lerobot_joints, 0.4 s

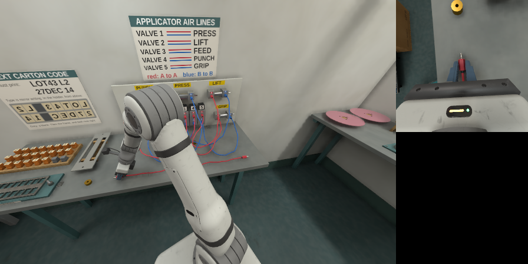R joints -19 26 113 50 32 -94, 546 259 19, 14 48 -87, 95 -31 -1, 15. Torso joints 375. Base. Head -29 37. Camera 0 108 601, 70 -39 -60, -49 -87 0
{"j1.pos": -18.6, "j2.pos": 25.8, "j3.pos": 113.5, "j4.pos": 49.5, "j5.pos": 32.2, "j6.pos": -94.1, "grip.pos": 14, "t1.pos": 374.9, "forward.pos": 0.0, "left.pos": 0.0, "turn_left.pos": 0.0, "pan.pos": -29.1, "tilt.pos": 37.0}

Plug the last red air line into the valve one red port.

{"j1.pos": -18.1, "j2.pos": 16.3, "j3.pos": 112.5, "j4.pos": 38.8, "j5.pos": 36.8, "j6.pos": -74.8, "grip.pos": 0, "t1.pos": 374.9, "forward.pos": -0.1, "left.pos": 0.0, "turn_left.pos": 0.0, "pan.pos": -29.1, "tilt.pos": 37.0}
